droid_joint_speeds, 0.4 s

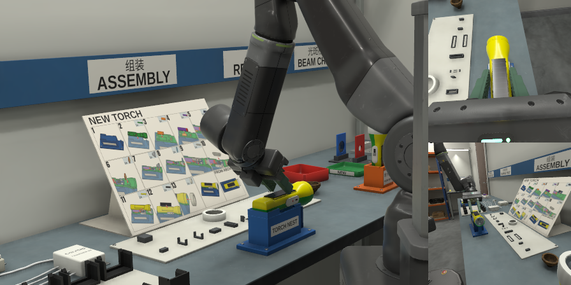R joints -59 45 115 -70 53 -26, 427 234 918, 61 -44 -65, -58 -81 0, 33. Torso joints 478. Base. Camera -919 222 1240, 98 11 -16, 10 -99 -4

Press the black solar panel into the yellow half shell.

[0.00, -0.02, -0.01, 0.02, 0.01, -0.03, 0.70, 0.000, 0.000, 0.000, 0.000]
